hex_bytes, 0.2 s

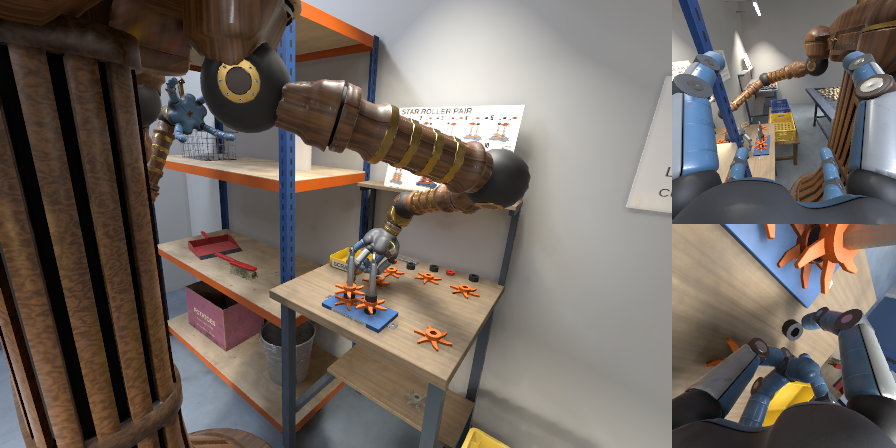R 102 453 942, -46 89 -2, -66 -32 68, 5, tips 0 23 145, 47 0 179, 0 47 179, 28 1 109. L -407 -54 1000, 73 -4 -69, -53 -67 -52, 195, tips 0 110 179, 110 0 179, 0 -110 179, -110 0 179. Base. Camera 495, 1 28 96, 100 -4 0

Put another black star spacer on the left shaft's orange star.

7DE7D48FF800800800FD7800800800800800800800800800800800800800800800800800800000800800800800800800800800800800800800800800800
